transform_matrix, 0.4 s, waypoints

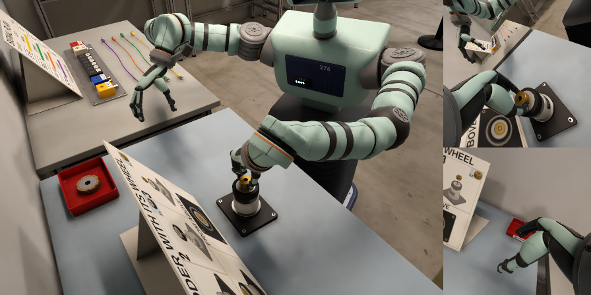R 599 -235 176, 21 35 -91, 87 -50 1, 70, tips 13 -2 105, 18 81 106, 4 81 106. L 630 35 106, 0 0 -100, 32 95 0, 14, tips 11 -21 104, 12 -58 105, 5 -38 53. Base. Camera 1042 286 619, -61 -45 -65, -55 83 -6
right matrix: 0.448 0.869 0.211 0.599 0.793 -0.495 0.355 -0.235 0.413 0.008 -0.911 0.176; gripper: 0.070; thumb: 0.013 -0.002 0.105; index: 0.018 0.081 0.106; middle: 0.004 0.081 0.106
left matrix: -0.947 0.322 -0.004 0.630 0.322 0.947 0.005 0.035 0.005 0.003 -1.000 0.106; gripper: 0.014; thumb: 0.011 -0.021 0.104; index: 0.012 -0.058 0.105; middle: 0.005 -0.038 0.053
base: 0.000 0.000 0.000

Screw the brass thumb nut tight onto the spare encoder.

right matrix: 0.448 0.869 0.211 0.599 0.793 -0.495 0.354 -0.234 0.412 0.009 -0.911 0.177
left matrix: -0.909 -0.416 -0.004 0.629 -0.416 0.909 0.001 0.037 0.003 0.003 -1.000 0.106; gripper: 0.020; thumb: 0.012 -0.017 0.104; index: 0.012 -0.062 0.105; middle: 0.005 -0.037 0.054
